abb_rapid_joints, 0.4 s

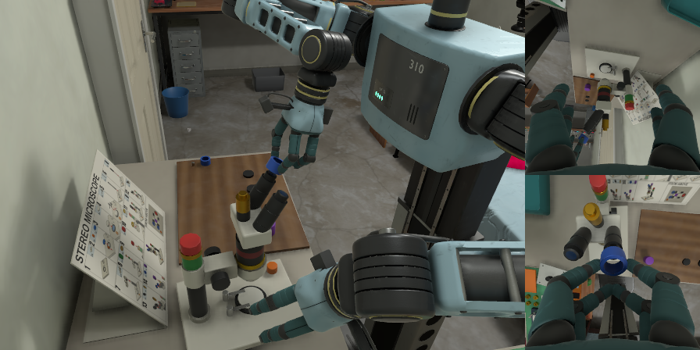R joints 107 22 -93 126 -90 86 19, 345 -10 379, 26 1 -96, -8 -100 -3, 27, tips 19 -20 130, 19 23 132, -19 4 126, -19 -5 126. L joints 113 80 -118 107 -58 68 26, 444 275 347, 6 -54 -84, 99 11 0, 112, tips 19 66 131, 19 -66 131, -19 -66 131, -19 66 131. Torso joints 856. Base. Camera 623 567 811, -29 -75 -59, -93 36 1
T_ROB_R: MoveAbsJ [107.2,22.4,-93.3,126.3,-90.3,86.5,18.7], vmax, fine, tool0;
T_ROB_R: g_MoveTo 27.4;
T_ROB_R: Set_thumb [19.2,-20.2,130.0];
T_ROB_R: Set_index [18.6,23.4,131.6];
T_ROB_R: Set_middle [-18.6,4.4,125.8];
T_ROB_R: Set_ring [-18.6,-5.0,125.7];
T_ROB_L: MoveAbsJ [113.4,79.6,-117.7,107.0,-57.7,67.9,25.5], vmax, fine, tool0;
T_ROB_L: g_MoveTo 111.7;
T_ROB_L: Set_thumb [18.6,66.1,131.0];
T_ROB_L: Set_index [18.6,-66.1,131.1];
T_ROB_L: Set_middle [-18.6,-66.1,131.1];
T_ROB_L: Set_ring [-18.6,66.1,131.0];
Set_torso [855.9];
Set_base [0.0,0.0,0.0];

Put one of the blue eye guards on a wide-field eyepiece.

T_ROB_R: MoveAbsJ [107.3,20.9,-94.0,125.2,-90.0,87.6,19.5], vmax, fine, tool0;
T_ROB_R: g_MoveTo 12.5;
T_ROB_R: Set_thumb [18.2,12.5,113.2];
T_ROB_R: Set_index [18.1,-26.5,96.2];
T_ROB_R: Set_middle [-18.6,-24.6,102.3];
T_ROB_R: Set_ring [-18.6,24.9,102.6];
T_ROB_L: MoveAbsJ [113.4,79.6,-117.7,106.9,-57.7,67.9,25.5], vmax, fine, tool0;
Set_base [-0.2,-0.1,0.0];
